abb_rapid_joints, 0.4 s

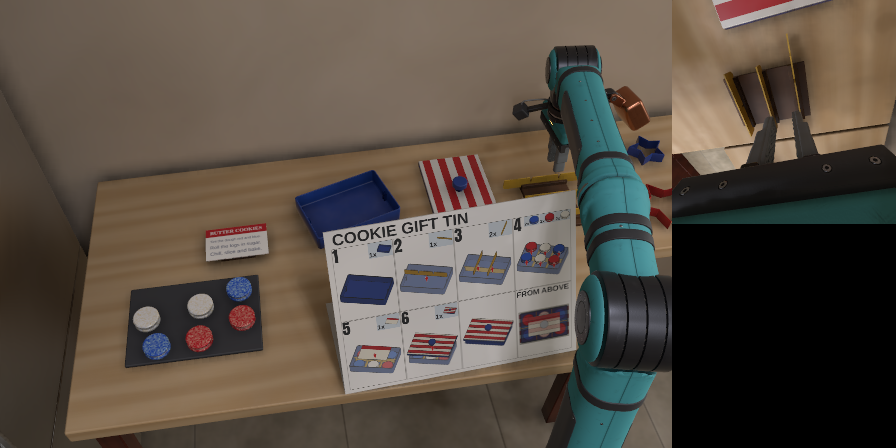R joints 5 4 93 -4 84 76, 694 -69 98, -3 -7 -100, 98 17 -5, 22. Base. Camera -312 324 1088, 65 4 -76, 2 -100 -3
MoveAbsJ [4.7,4.3,93.0,-4.1,84.1,75.8], vmax, fine, tool0;
g_MoveTo 21.9;
Set_base [0.0,0.0,0.0];

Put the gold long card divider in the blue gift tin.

MoveAbsJ [4.6,4.3,93.0,-4.2,84.1,75.9], vmax, fine, tool0;
Set_base [12.3,-24.2,-0.1];
